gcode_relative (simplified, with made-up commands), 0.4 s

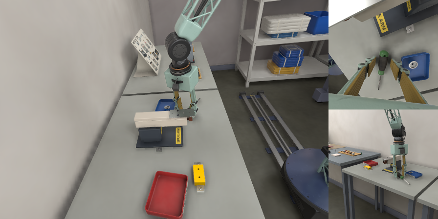R 871 -19 28, -7 -13 -99, 87 -48 0, 59. Camera 882 706 570, 11 -80 -58, -99 -6 -11

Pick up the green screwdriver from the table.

G91 G1 X0.1 Y-0.1 Z-0.8 A0.0 B0.0 C0.0 S19.0
